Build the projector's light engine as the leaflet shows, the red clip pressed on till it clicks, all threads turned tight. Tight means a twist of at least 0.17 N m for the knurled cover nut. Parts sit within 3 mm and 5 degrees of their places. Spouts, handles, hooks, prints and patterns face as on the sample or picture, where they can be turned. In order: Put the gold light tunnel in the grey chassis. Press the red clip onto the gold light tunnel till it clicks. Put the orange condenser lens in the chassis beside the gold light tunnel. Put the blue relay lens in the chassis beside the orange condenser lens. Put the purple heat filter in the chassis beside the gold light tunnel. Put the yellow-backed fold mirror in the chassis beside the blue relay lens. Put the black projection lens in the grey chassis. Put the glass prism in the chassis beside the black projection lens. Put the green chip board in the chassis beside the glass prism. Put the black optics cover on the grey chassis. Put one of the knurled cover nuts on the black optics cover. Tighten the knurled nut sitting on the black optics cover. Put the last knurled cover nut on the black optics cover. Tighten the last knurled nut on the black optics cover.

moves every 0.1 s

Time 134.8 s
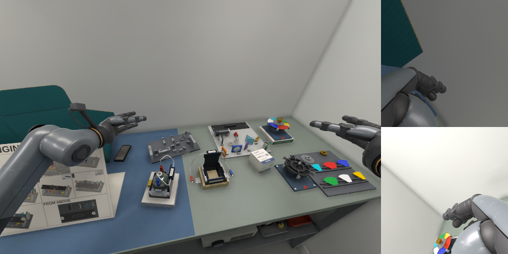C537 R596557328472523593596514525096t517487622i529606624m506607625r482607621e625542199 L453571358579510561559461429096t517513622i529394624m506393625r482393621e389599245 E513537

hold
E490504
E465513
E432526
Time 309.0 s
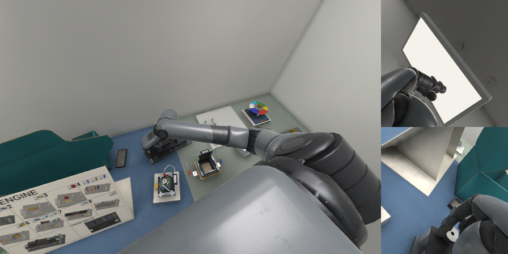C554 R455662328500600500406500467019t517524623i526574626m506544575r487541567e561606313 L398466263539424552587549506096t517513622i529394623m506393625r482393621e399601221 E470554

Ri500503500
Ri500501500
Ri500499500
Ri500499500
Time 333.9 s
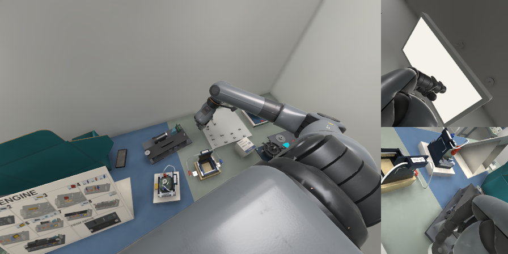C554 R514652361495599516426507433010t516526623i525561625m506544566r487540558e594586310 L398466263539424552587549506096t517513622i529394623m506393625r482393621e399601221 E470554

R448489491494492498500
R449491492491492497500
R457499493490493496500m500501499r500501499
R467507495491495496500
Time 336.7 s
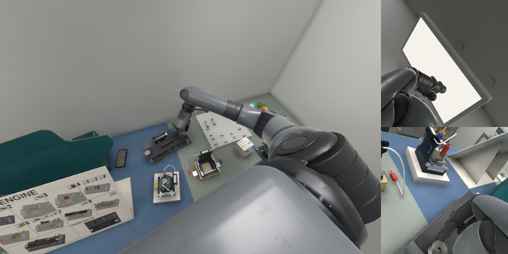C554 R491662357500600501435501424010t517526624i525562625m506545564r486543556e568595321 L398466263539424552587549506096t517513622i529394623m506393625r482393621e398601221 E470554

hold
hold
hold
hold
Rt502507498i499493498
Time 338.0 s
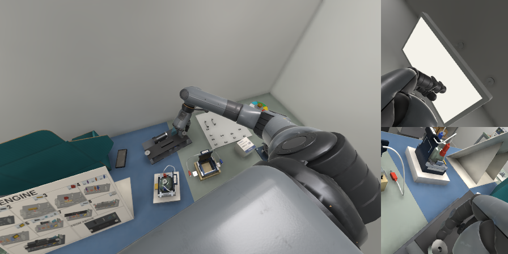C554 R491662357500600501435501424017t516522624i525567625m506545564r486543556e568595321 L398466263539424552587549506096t517513622i529394623m506393625r482393621e399601221 E470554

Rt500501500i500502500m500498507r500498507
Rm500499507r500498507
R500499503m500500506r500499506
R500499505m500501504r500499504
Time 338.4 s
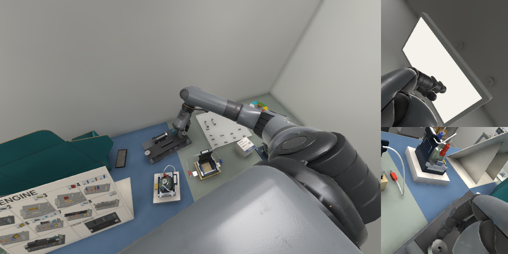C554 R491662357500600501435501424016t517523624i525569625m506543572r487541564e568595321 L398466263539424552587549506096t517513622i529394623m506393625r482393621e399601221 E470554

R500500506m500501503
R500500505
R500499506
R499499506
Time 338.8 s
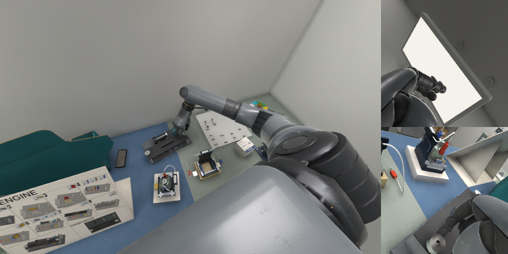C554 R491662360500600501435500424018t517523624i526571625m506544574r487540566e566595322 L398466263539424552587549506096t517513622i529394623m506393625r482393621e399601221 E470554

R499500507
R499500507
R499499507i499495499
R500500507i499494499
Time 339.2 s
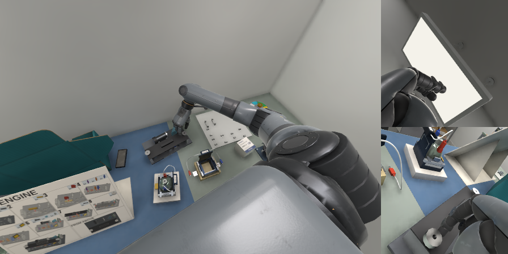C554 R490662362500600501435500424019t517523624i526573626m506544575r487540566e565595323 L398466263539424552587549506096t517513622i529394623m506393625r482393621e399601221 E470554

R501500508i499493499
R502500508i499492498
R503500507
R504500506i499492498
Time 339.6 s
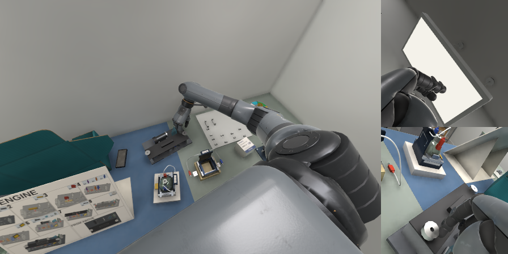C554 R490662364500600501435500424018t517523624i526571625m506544575r487540566e563594324 L398466263539424552587549506096t517513622i529394623m506393625r482393621e399601221 E470554

R506500505
R506500504
R506499503
R507500502i500498500
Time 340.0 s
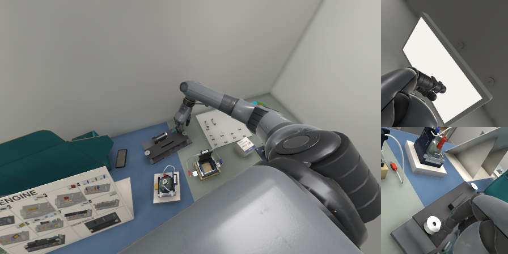C554 R492662366500600501435501424015t517523624i525565624m506544575r487540566e563593324 L398466263539424552587549506096t517513622i529394623m506393625r482393621e399601221 E470554

R507500501
R506500500i500501501
R505500499i500503501
R505500498i500504501
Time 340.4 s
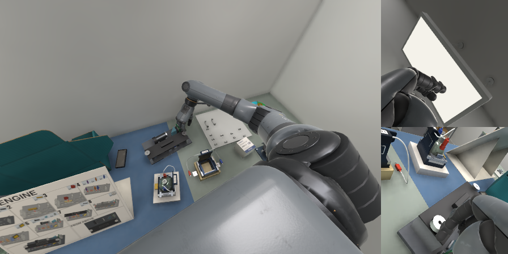C554 R495662367500600501435501424015t517523624i525565624m506544575r487540566e564593324 L398466263539424552587549506096t517513622i529394623m506393625r482393621e398601221 E470554

R505500497i500504501
R505500496i500505501
R505501495i500506501
R504501494
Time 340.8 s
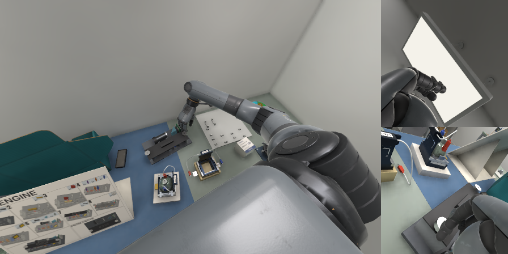C554 R496662366500600501435501424015t517523624i525566625m506544575r487540566e567593323 L398466263539424552587549506096t517513622i529394623m506393625r482393621e399601221 E470554

R504501493i500507501
R503501493
R501501493i501508501
R499501493
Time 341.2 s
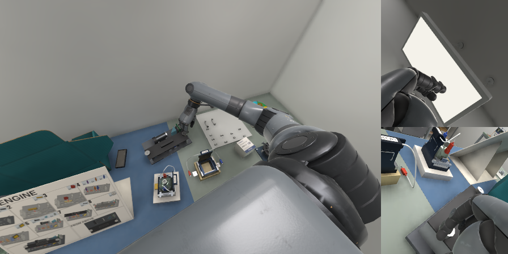C554 R498662364500600501435501424015t517523624i525566625m506544575r487540566e569594322 L398466263539424552587549506096t517513622i529394623m506393625r482393621e398601221 E470554

R499501492i501509501
R498501492
R496501493i501510501
R494501494
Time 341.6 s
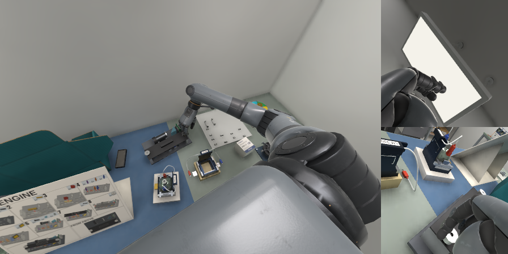C554 R498662361500600501435501424017t517523624i525569625m506544575r487540566e570594321 L398466263539424552587549506096t517513622i529394623m506393625r482393621e398601221 E470554

R493500494i501508501
R492500496
R492500498
R492500499i500502500
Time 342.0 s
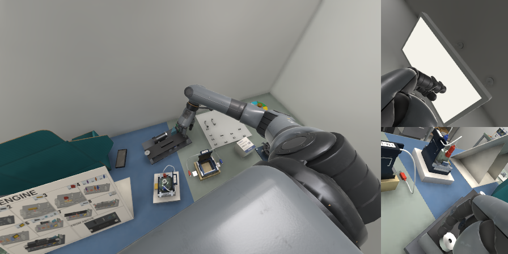C554 R496662359500600501436501424020t517523624i526575625m506544575r487540566e570595321 L398466263539424552587549506096t517513622i529394623m506393625r482393621e398601221 E470554

R491500500
R492500501i500497500
R493500502i499497500
R494500503i499496500
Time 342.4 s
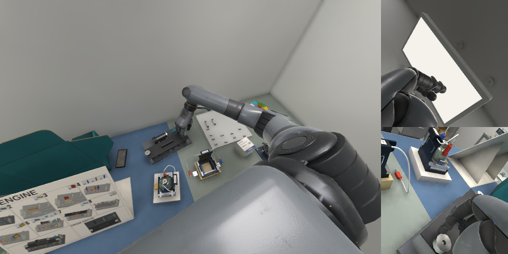C554 R493662359500600501436500424020t517523624i526575626m506544575r487540566e568595321 L398466263539424552587549506096t517513622i529394623m506393625r482393621e399601221 E470554

R495500504i499495499
R495500505i499494499
R495500506i499493499
R496499507i499493499
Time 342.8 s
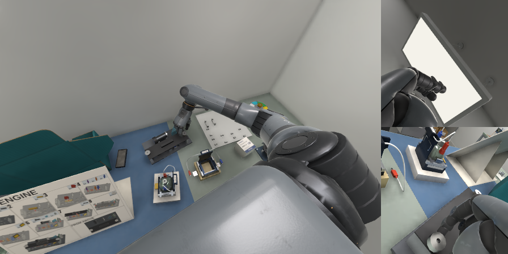C554 R491662360500600500436500424019t517523624i526574625m506544575r487540566e566595322 L398466263539424552587549506096t517513622i529394623m506393625r482393621e398601221 E470554

R497499507i499492499
R499500507i499492499
R501500508i499492499
R502500508
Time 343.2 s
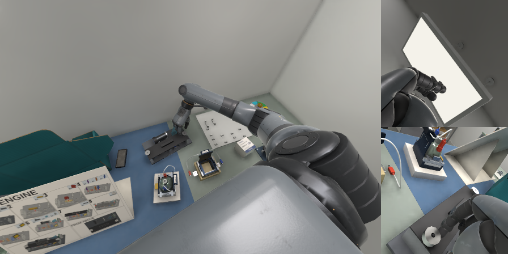C554 R490662363500600501435500424018t517523624i526572626m506544575r487540566e564595323 L398466263539424552587549506096t517513622i529394623m506393625r482393621e399601221 E470554

R502500508i499492498
R504500507i499492498
R505500506
R506500505
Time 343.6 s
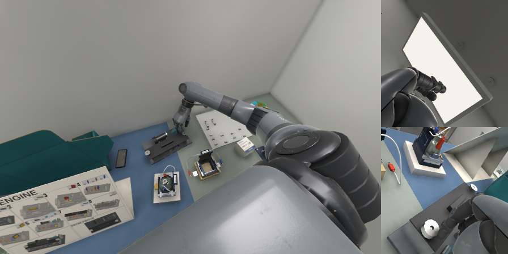C554 R491662365500600501435500424016t517523624i525566624m506544575r487540566e562594324 L398466263539424552587549506096t517513622i529394623m506393625r482393621e399601221 E470554

R506500504
R507500503
R507500502i500499500
R507500501i500501500
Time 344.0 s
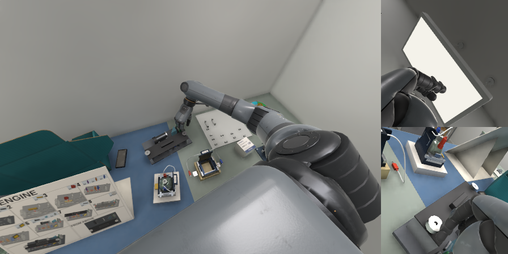C554 R493662367500600501435501424014t517523624i525563624m506544575r487540566e563594324 L398466263539424552587549506096t517513622i529394623m506393625r482393621e399601221 E470554

R507500500i500503501
R506500499i500504501
R505500498i500504501
R505500497i500504501
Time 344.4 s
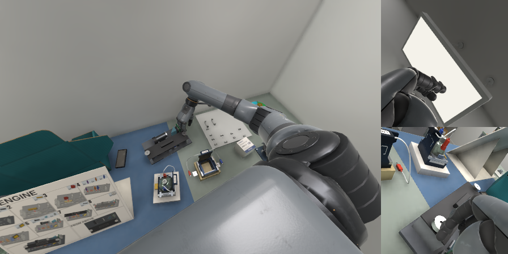C554 R495662367500600501435501424015t517523624i525566624m506544575r487540566e565594323 L398466263539424552587549506096t517513622i529394623m506393625r482393621e398601221 E470554

R505501496i500505501
R504501495
R504501494i500506501
R504501493
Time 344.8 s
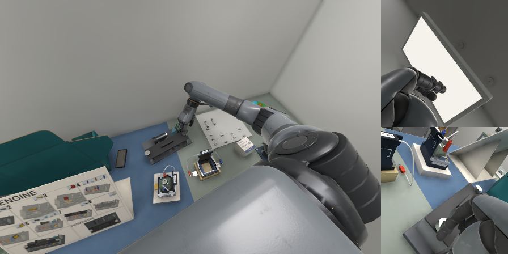C554 R497662365500600501435501424015t517524624i525566625m506544575r487540566e567594322 L398466263539424552587549506096t517513622i529394623m506393625r482393621e398601221 E470554

R502501492i500507501
R500501492i501508501
R499501493
R498501493i501509501
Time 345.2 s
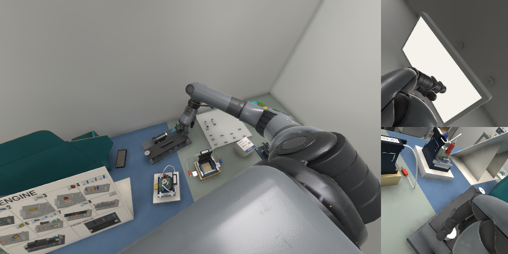C554 R498662363500600501435501424015t517524624i525566624m506544575r487540566e569594321 L398466263539424552587549506096t517513622i529394623m506393625r482393621e398601221 E470554

R496501493i501509501
R495501493i501510501
R494500494
R493500495i501509501
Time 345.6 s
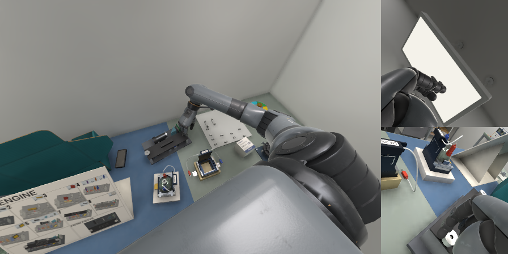C554 R498662360500600501436501424018t517524624i526571625m506544575r487540566e570595320 L398466263539424552587549506096t517513622i529394623m506393625r482393621e398601221 E470554

R492500497
R491500498i500504501
R491500499
R492500501i500498500
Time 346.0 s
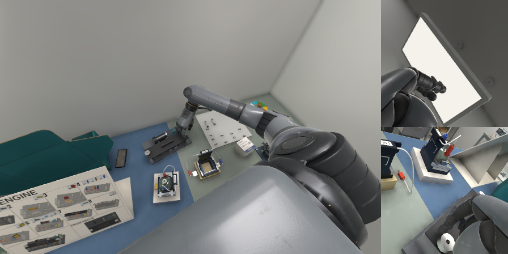C554 R495662359500600501436501424020t517523624i526576626m506544575r487540566e569595321 L398466263539424552587549506096t517513622i529394623m506393625r482393621e398601221 E470554

R494500502i500497500
R494499502i499495499
R494499502i499494499
R495500504i499494499
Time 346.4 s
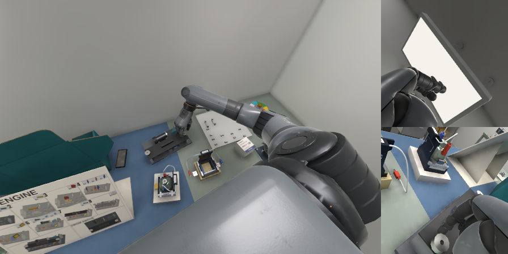C554 R493662359500600501436500424020t517523624i526575626m506544575r487540566e567595321 L398466263539424552587549506096t517513622i529394623m506393625r482393621e398601221 E470554

R495500506i499494499
R495499506i499493499
R496499507i499492499
R498499507i499492499
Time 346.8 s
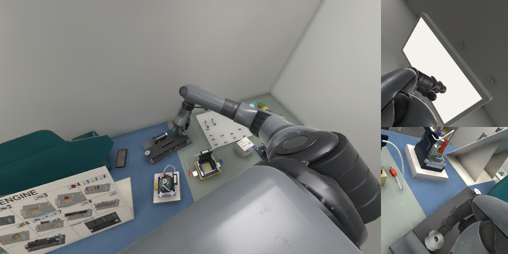C554 R491662361500600501435500424019t517523624i526573625m506544575r487540566e565595322 L398466263539424552587549506096t517513622i529394623m506393625r482393621e399601221 E470554

R500500507i499492499
R501500508i499491498
R501499508
R503500507i499491498
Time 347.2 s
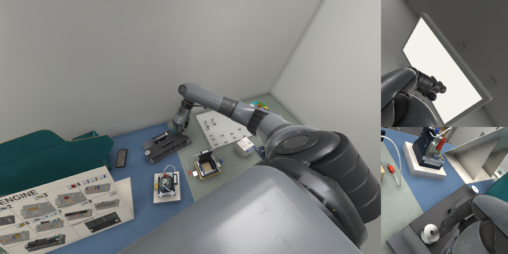C554 R490662364500600501435500424018t517523624i526570625m506544575r487540566e563595323 L398466263539424552587549506096t517513622i529394623m506393625r482393621e399601221 E470554

R505500506i499492498
R506500506
R506500506
R506500504i500497500
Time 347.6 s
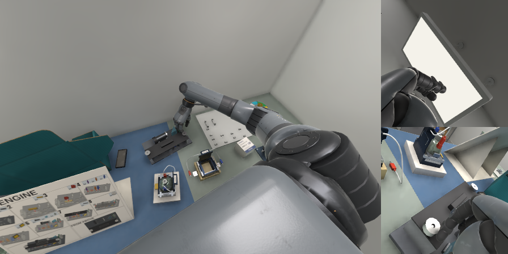C554 R491662366500600501435500424015t517523624i525565624m506544575r487540566e562594324 L398466263539424552587549506096t517513622i529394623m506393625r482393621e399601221 E470554

R506500502i500500501
R507500502i500502501
R506500501i500504501
R506500499i500504501
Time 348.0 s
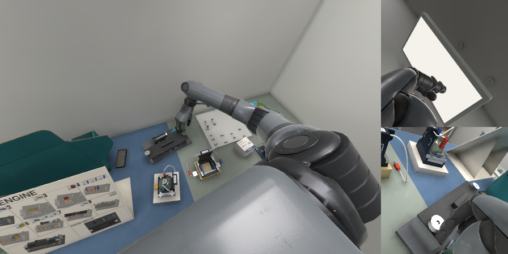C554 R494662367500600501435501424015t517523624i525565624m506544575r487540566e563594324 L398466263539424552587549506096t517513622i529394623m506393625r482393621e399601221 E470554

R505500498i500504500
R506500498i500505500
R506501497
R505501495i500506501
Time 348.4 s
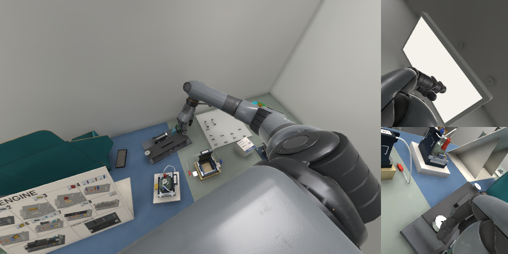C554 R496662366500600501435501424015t517524624i525566624m506544575r487540566e565594323 L398466263539424552587549506096t517513622i529394623m506393625r482393621e399601221 E470554

R504501494
R504501493i500506502
R503501493i500507502
R501501493e505498499
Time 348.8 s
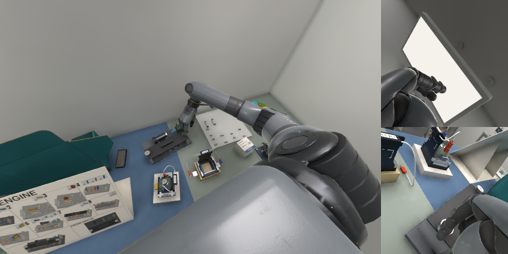C554 R498662365500600501435501424016t517524624i525567625m506544575r487540566e568594322 L398466263539424552587549506096t517513622i529394623m506393625r482393621e398601221 E470554

R500501492i501508501
R499501492
R498501492499500500500i501509501
R496501492
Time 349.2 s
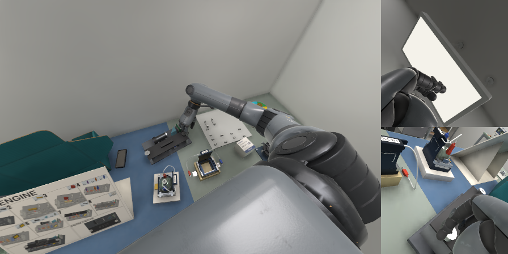C554 R498663362500600501435500424016t517524624i525567625m506544575r487540566e569594321 L398467263539424552587549506096t517513622i529394623m506393625r482393621e398601221 E470554

R494501493i501509501
R493500494i501509501
R493500495
R492500497
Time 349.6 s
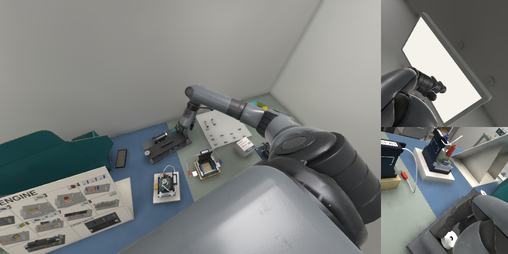C554 R497663360500600500435500424018t517523624i526572625m506544575r487540566e570594321 L398467263539424552587549506096t517513622i529394623m506393625r482393621e398601221 E470554

R491500498
R491499499i500502500
R491500501i500499500
R492500502i500497499
